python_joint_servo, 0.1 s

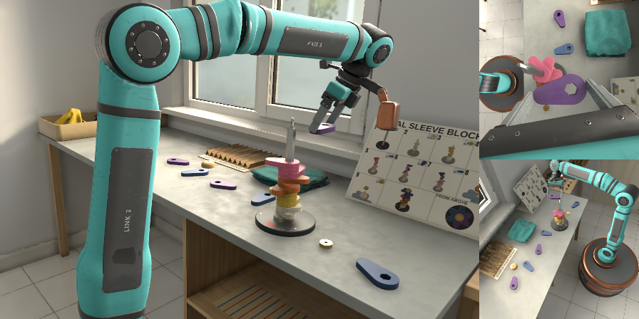R joints 12 2 91 24 97 67, 646 -35 285, -8 43 -90, 98 20 0, 100. Base. Camera -186 -596 467, 66 70 -28, 73 -68 3
arm.servo_j([0.213, 0.032, 1.591, 0.414, 1.690, 1.173])
arm.gripper.move(0.100)
base.move(0.000, 0.000, 0.000)

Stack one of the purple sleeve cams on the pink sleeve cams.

arm.servo_j([0.212, -0.055, 1.578, 0.432, 1.749, 1.288])
arm.gripper.move(0.094)
